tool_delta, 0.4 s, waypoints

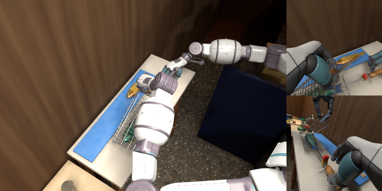R 163 1098 962, -28 88 -39, -89 -39 -24, 45, tips 21 25 153, 33 91 155, 9 91 154. L 48 953 785, 17 95 26, 84 0 -54, 11, tips 22 -41 153, 30 -74 154, 6 -73 154. Base. Camera 1167, 1 79 62, 100 -1 0

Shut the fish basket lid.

R500500500500500500501t500500500i500500500m500500501 L511501602500482500489t501486496i500509497m500506498 B500500500
